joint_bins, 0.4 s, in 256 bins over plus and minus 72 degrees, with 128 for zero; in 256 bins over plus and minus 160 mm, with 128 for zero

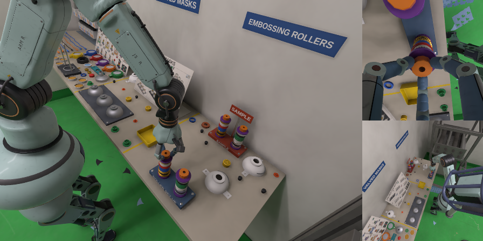R joints 48 22 115 8 39 169, 286 -329 156, 0 -1 -100, -73 68 -1, 28, tips 0 -23 146, 18 11 146, -19 11 147. Torso joints 288. Base. Camera -3 -640 678, 57 51 -65, 73 -67 11

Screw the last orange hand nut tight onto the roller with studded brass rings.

128 128 128 128 128 106 47 128 119 131 139 134 133 117 135 133 128 128 128 128
